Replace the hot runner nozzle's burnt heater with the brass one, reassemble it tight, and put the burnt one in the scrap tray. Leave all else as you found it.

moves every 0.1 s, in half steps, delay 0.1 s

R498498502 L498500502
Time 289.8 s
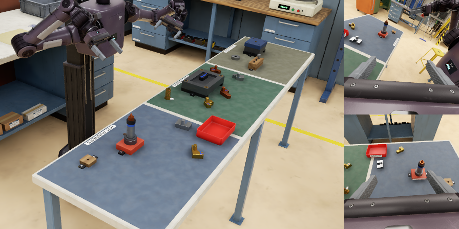C530 R451660642571557458451497413110e345667670 L505668759459527413411469532110e490681876

R498494502 L498494502
R498482502e500484500 L498484502e500484500
R498468500e500468502 L498468502e500468500
R498456502e500456498 L498456502e502458498
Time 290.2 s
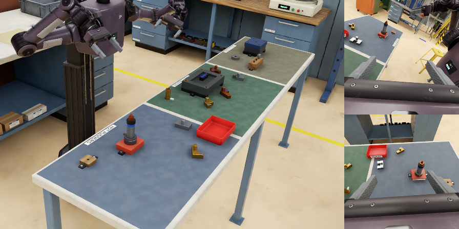C530 R451656642571557458451497413110e345663670 L505665759459527413411468532110e490677876

R496448502e504452492 L496448502e504458496
R498448502e504452492 L498448502e504456498
R500456502e502458496 L498456502e502460498
R498458502e502460498 L498460502e502460498
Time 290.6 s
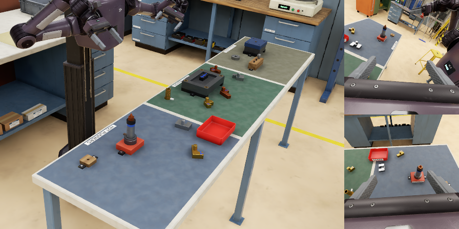C530 R451645642571557458451497413110e346653669 L504654759459528413411469532110e491668876

R498458502e500458500 L498458502e500458500
R498458502e500458500 L498458502e500458500
R498458502e500458500 L498458502e500458500
R498460502e498460502 L498462502e500460500
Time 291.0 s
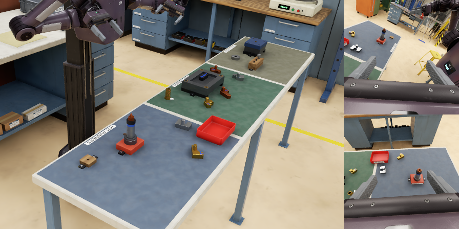C530 R451636643571557458451497413110e346644669 L504645759459527413411468532110e491659876

R498470502e496466506 L498470502e498462502
R498484502e496480506 L498484502e498474502
hold
hold
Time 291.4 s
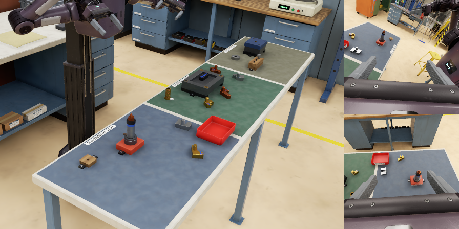C530 R451632643571557458451497413110e345639670 L505641759459528413411468532110e490653877

hold
hold
hold
B500498500
B501492500
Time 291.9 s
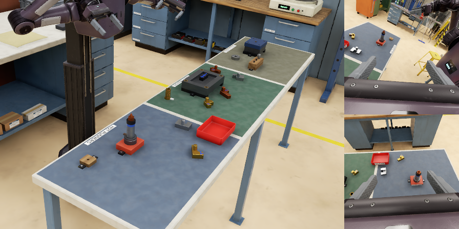C530 R451632643571557458451497413110e345639670 L505641759459528413411468532110e490653876

B501484500
B502477500
B502470500
B503463500
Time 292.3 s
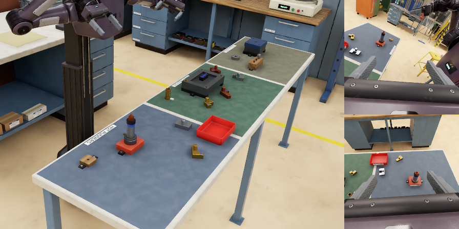C530 R449632636571557458451496413110e342639661 L503641752459527413411468532110e487653867

B503457500
B504453500
B504449500
B504444500
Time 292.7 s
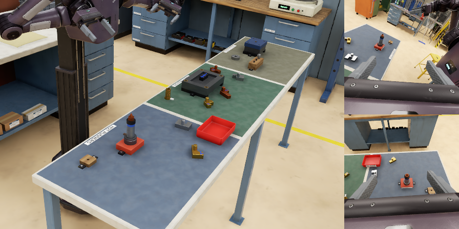C530 R443632617571557458451496413110e337639641 L497641733459527413411468532110e482653847

B504441500
B505439500
B505438500
B505437500
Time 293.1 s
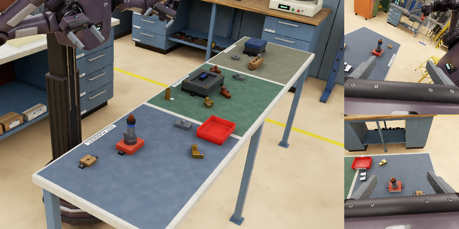C530 R436632591571557458451497413110e329639615 L490641707459527413411468532110e474653822

B505438500
B505439500
B504442500
B504445500
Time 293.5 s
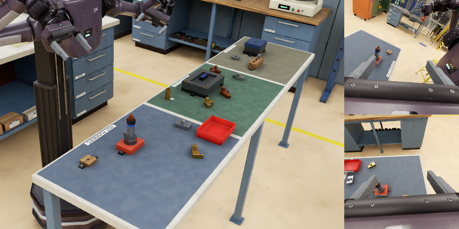C530 R428632564571557458451497413110e322639589 L482641681459528413411468532110e467653796

B504449500
B504453500
B503458500
B503464500
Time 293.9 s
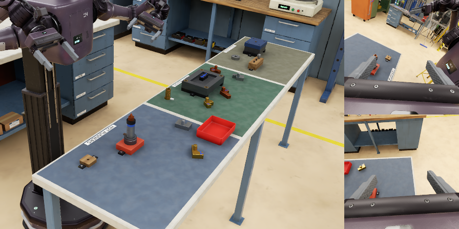C530 R422632543571557458451497413110e316639569 L476641659459528413411468532110e461653775

B502471500
B502478500
B501485500
B501492500
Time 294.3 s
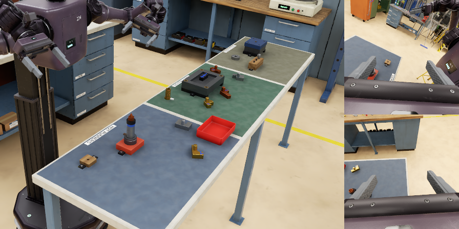C530 R419633531571557458451497413110e313639559 L472641648459528413411468532110e458653766

hold
hold
hold
hold
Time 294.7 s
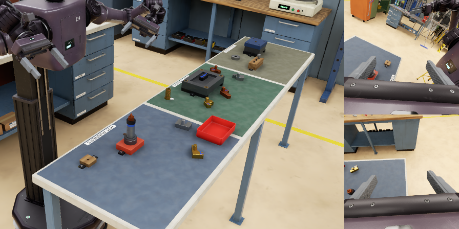C530 R419632531571557458451496413110e313639558 L473641647459527413411468532110e458653765

hold
hold
R500500502
R508500506504498498500
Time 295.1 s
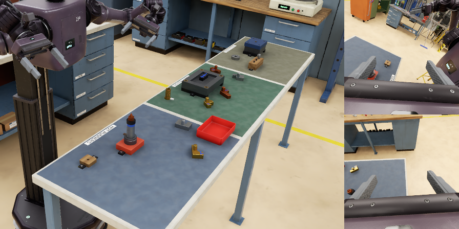C530 R419632531571557458451497413110e313639558 L472641647459528413411468532110e458653765

R516502510510498498500
R524504514514498496500e520498474
R534506517518496496500e526496468
R542508521524496496500e535492463
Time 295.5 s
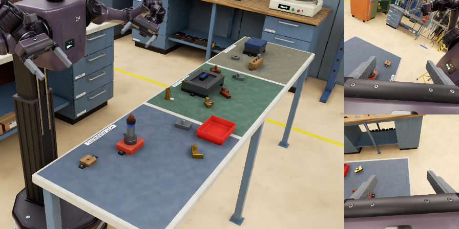C530 R423633533573558464453505412110e317638554 L472641647459527413411468532110e458654765

R548512527528496496500e539490461
R553514535532496498500e543486459
R559516541536496501500e557488453
R565520547538496503500e565486451
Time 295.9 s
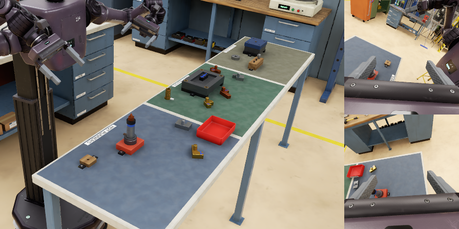C530 R435636539575564480456526414110e327636544 L472641647459528413411468532110e458654765

R567524553538498507500e569480455
R565528559540500511500e575476457
R565532565540502517500e583474459
R563536569540504521500
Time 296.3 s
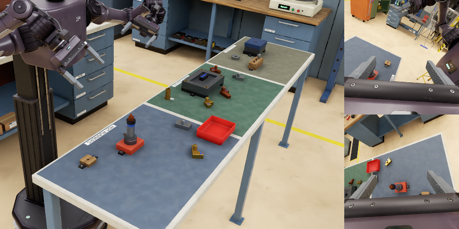C530 R450642550570571502454547425110e343631535 L472641647459528413411468532110e458653765

R561542575538506525500
R555544577534510527500e596470479
R549550577530512530500e596462487
R541552575523514534500e600462494
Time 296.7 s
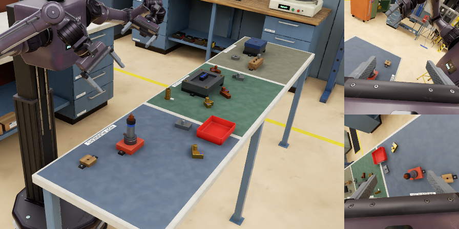C530 R464652566556581519439555443110e364624530 L473641647459528413411468532110e457653765

R535556571519516536500e602466502
R529558566515520534500e598462513
R523558562509522534500e594462519
R515558554503524534500e592466525
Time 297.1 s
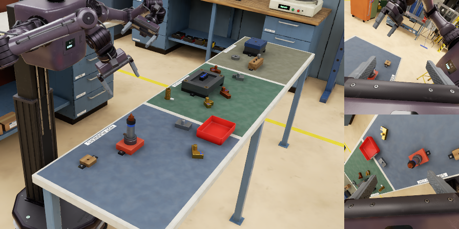C530 R472666581535590525419543460110e385616532 L473641647459527413411468532110e457653765

R511558546500524532500e588470531
R507556538496524528500e579472535
R506550530492524526500e573472539
R504546524490524522500e567474541
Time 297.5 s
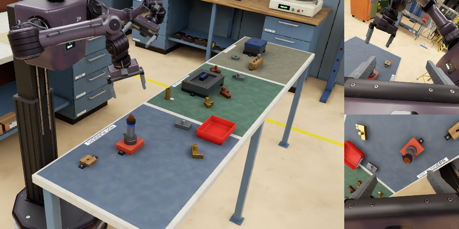C530 R475678591517597519405521476110e403609539 L473641647459527413411468532110e457653765

R502542518488522518500e559478541
R500536512488520516500e549480539
R498532506488518512500e543486537
R498526504490516508500e534488531
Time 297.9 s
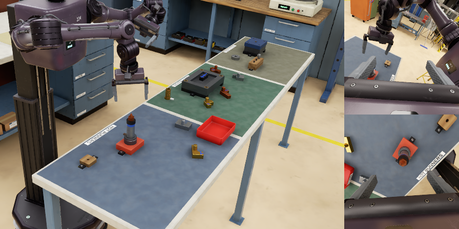C530 R476687594505600508401506491110e414605547 L473641647459527413411468532110e457653765

R498520502490514506500e530490528
R500514500492510506500e526494524
R498508500494506504500e518496516
R498504498498504502500e510498510
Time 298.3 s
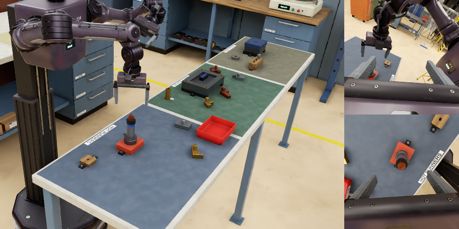C530 R476692595500600501400500500110e418603552 L472641647459527413411468532110e457653765

R498502498
hold
R496498500
hold
hold
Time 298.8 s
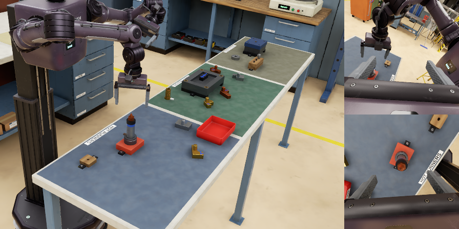C530 R476692595500600500400500502110e419603552 L472641647459527413411468532110e457653765

hold
R496498500
hold
hold
R496498498
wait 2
R498516500500500498460e506500506 L506514506506492498500
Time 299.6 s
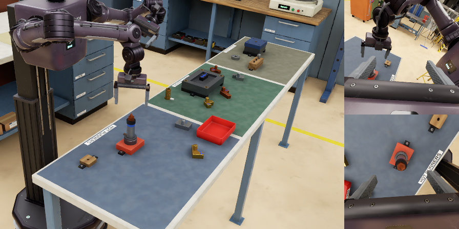C530 R476692595500600500400500501110e418603552 L472641647459527413411468532110e457653765

R498534498498500498460e510506506 L518528512512484496500
R496548498498500500460e516518504 L528540518516476496500
R496554500 L534550523518472496500
R498550498 L536554525520470494500
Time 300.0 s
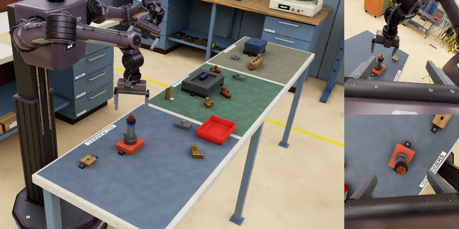C530 R476702595500600499400500501095e421606553 L479650651474538411406468513110e451648771

R498538498500500498460 L536552525522470494500
R496526500500498498460 L534552527522470494500
R496518498500500500472 L534552527520470494500
R496510498500500500500 L534552529520470494500
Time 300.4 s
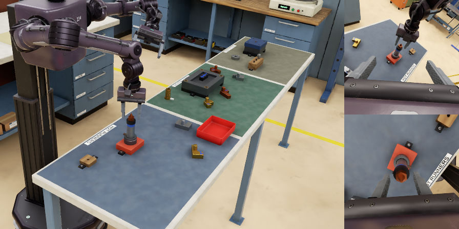C530 R476709595500600499400500501038e423609553 L488661656496553415405472487110e445639776

L536552531522470494500
L534552531522470494500
L534552531520470494500
L534554533520470494500
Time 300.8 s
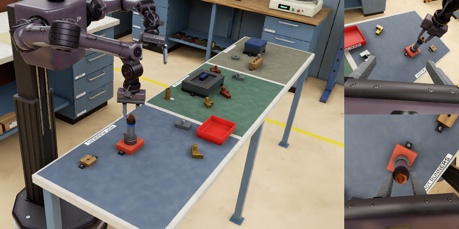C530 R476709595500600499400500501038e423610552 L496673663517565426410480462110e444636777

L532554532520470494500
L532554532522470494500
L532556530522470494500
L532558528520470494500
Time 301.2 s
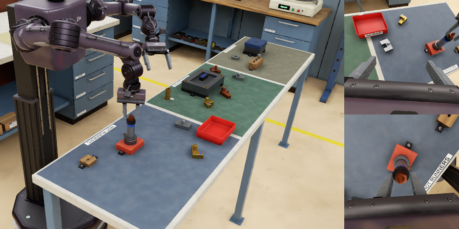C530 R476709595500600499400500501038e423610552 L504686669535575443421491440110e447644774

L530560528518474496500
L520550520514482496500
L508534512508488498500
L500518506
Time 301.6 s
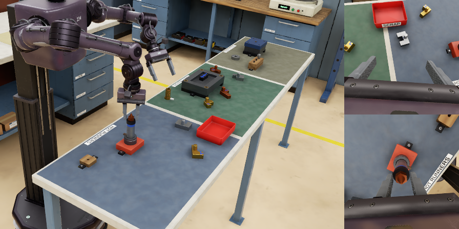C530 R476709595500600499400500501038e423610552 L510697674544579457430500428110e449651772

hold
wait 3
R498500500
L496496498
L494496498500500498500
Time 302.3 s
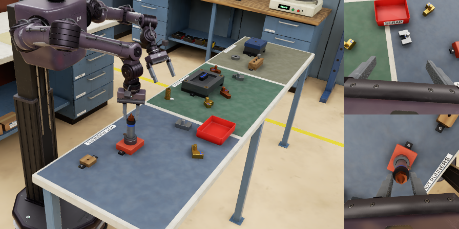C530 R476709595500600499400500501038e423610553 L510698674544579457431500428110e449651771

hold
hold
hold
R498498498500500500462
hold
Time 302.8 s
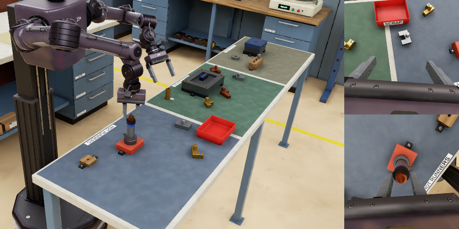C530 R476709595500600499400500501038e423610553 L509697674544579457431500428110e449651772

hold
hold
hold
hold
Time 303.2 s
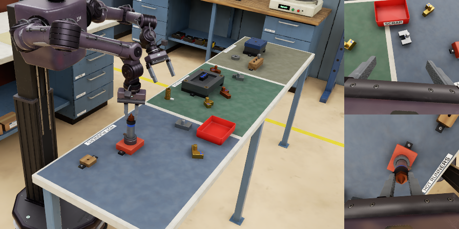C530 R476709595500600499400500501023e423610553 L509697674544579457431500428110e449651772

hold
hold
R496500500500488500500
R496500500500466500500
R496500500502436500500
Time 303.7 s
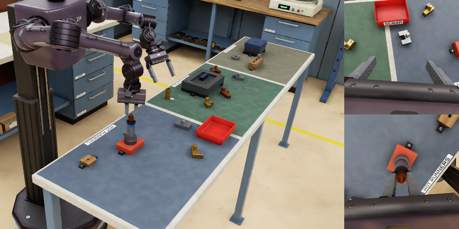C530 R476709595500600499400500494022e423609553 L509697674544579457431500428110e449651772

R496500500502410500500e502478512
R496500500500398500500
R496500500500394500500
R496500500500394500500
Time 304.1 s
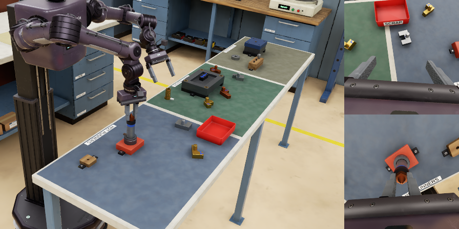C530 R476709595501600500426500433022e423604555 L509697674544579457431500428110e449651772

R496500500500394500500e502496506
R496500500500394500500
R496500500500394500500e502502500
R496500500500394500500
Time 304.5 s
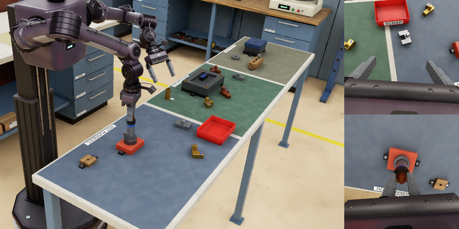C530 R476709595501600500497500400022e422603556 L509697674544579457431500428110e449651772

R496500500500394500500e504506500
R496498500500394500500
R496498500500394500500e504506500
R496498500500394500500
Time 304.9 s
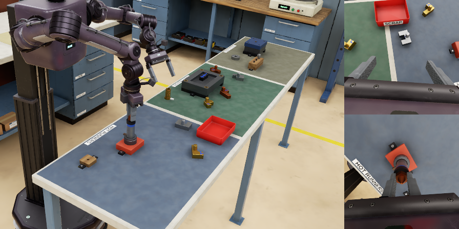C530 R476709595500600500570500428022e423603556 L509697674544579457431500428110e449651772

R496498500500394500500e504506502
R496498500500394500500
R496498500500394500500e504506500
R496498500500394500500
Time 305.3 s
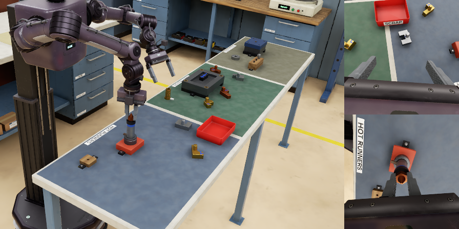C530 R476709595500600500600500501022e423603556 L509697674544579457431500428110e449651772

R496498500500394500500
R496498500500418500500
R496498500500462500500
R496498500500490500500
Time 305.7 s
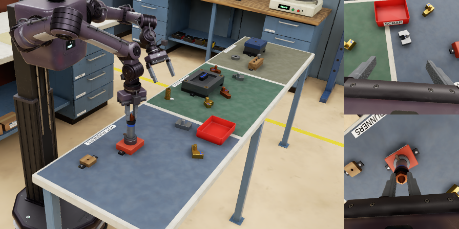C530 R476709595500600500578500562022e423600558 L509697674544579457431500428110e449651772

hold
hold
R496500500500502500511
hold
hold
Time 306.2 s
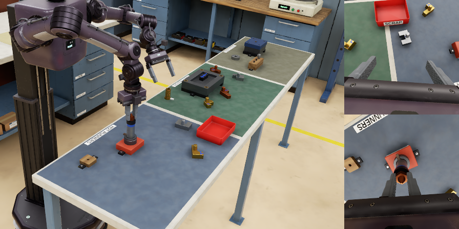C530 R476709595500600500578500563022e423600558 L509697674544579457431500428110e449651772

hold
hold
R498498498 L498498500
R498498498500524500500
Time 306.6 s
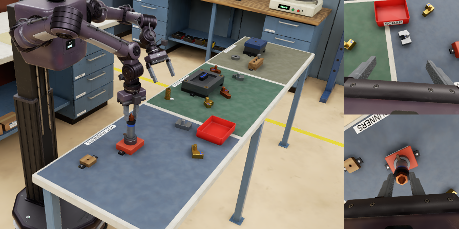C530 R476709595499600500578500563033e423600558 L509697674544579457431500428110e449651772

R498498498500566500500
R496500498500596500500
R498498498500606500500
R498498498500606500500
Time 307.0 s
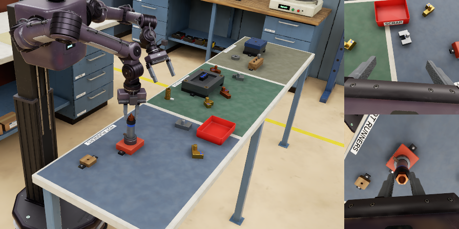C530 R476709595499600501600501505033e423605555 L509697674544579457431500428110e449651772

R498500500500606500500
R496500500500606500500
R496498500500606500500e500520492
R498498500498606500500
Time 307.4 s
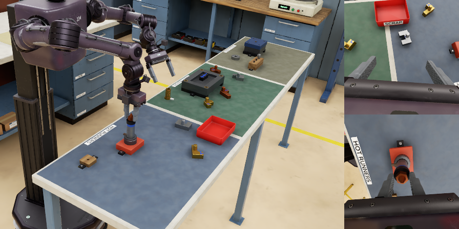C530 R476709595500600501573501431033e422610552 L509697674544579457431500428110e449651772

R498500498498606500500
R498500498500606498500
R498498500500606498500e500510496
R496498500500604500500e502492504
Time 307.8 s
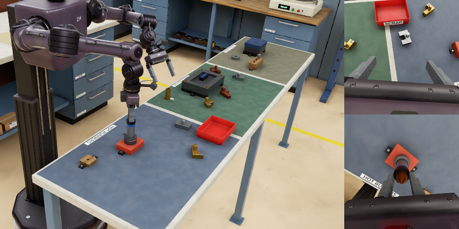C530 R476709595501600500501500400033e422614550 L509697674544579457431500428110e449651772

R496498500500606500500
R498498500500606500500e504500504
R498500498500606500500
R498500498500606500500e502498502
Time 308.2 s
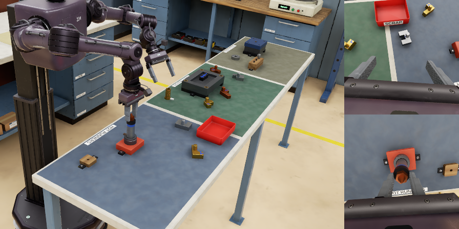C530 R476709595500600500429500430033e422614550 L509697674544579457431500428110e449651772

R496500498500606500500e504494506
R496498500500606500500
R496498500500606500500e504504502
R498498498500606500500e504496504
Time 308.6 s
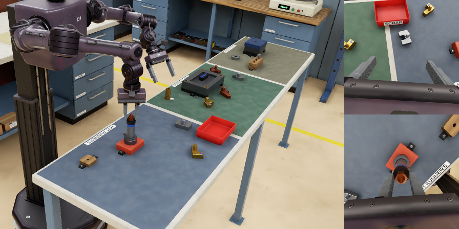C530 R476709595500600500400500503033e422614551 L509697674544579457431500428110e449651772

R498498498500606500500e504494506
R496500500500606500500e504500504
R496500500500606500500
R498500498500606500500e504500504
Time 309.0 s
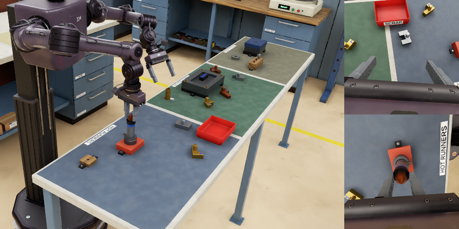C530 R476709595500600499433500574033e423614551 L509697674544579457431500428110e449651772

R498498498500606500500e504494506
R498498500500582500500
R496500500500540500500
hold
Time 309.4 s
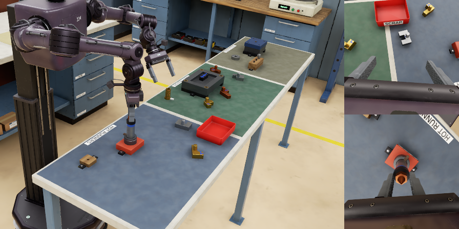C530 R476709595499600499485500599033e423614551 L509697674544579457431500428110e449651772

hold
R496498498500498500467
hold
hold
R498500500
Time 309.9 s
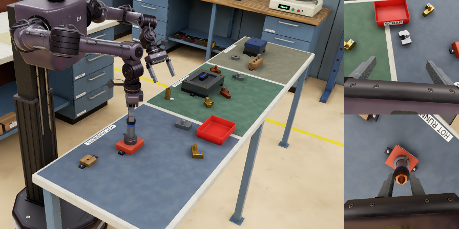C530 R476709595499600499484501599026e423614551 L509697674544579457431500428110e449651772

hold
hold
R498500500500492498500
R498500500500456498500
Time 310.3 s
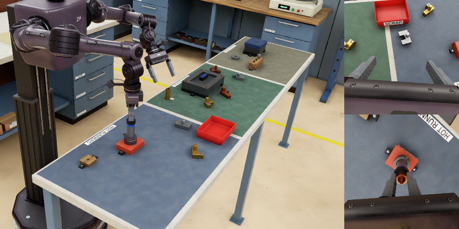C530 R476709595499600499482501598022e423614551 L509697674544579457431500428110e449651772

R498500500500416500500e502482508
R498500500500398500500
R498500500500396500500
R498500502502394500500e502476512
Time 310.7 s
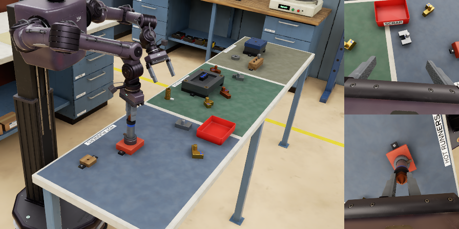C530 R476709594500600499423500564022e423610552 L509697674544579457431500428110e449651772

R498500502502394500500
R496500502500394500500
R496500502500394500500e502478514
R496500502502394500500
